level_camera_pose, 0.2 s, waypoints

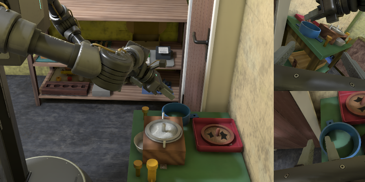R 134 708 1124, 72 69 8, 10 0 -99, 27. L -30 732 1224, 63 9 -77, -74 -22 -64, 110. Camera 793, 0 52 85, 100 0 0
R534677531572569508510500401027 L492683556563509423426478436110

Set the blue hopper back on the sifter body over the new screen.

R536684531572569508510500401027
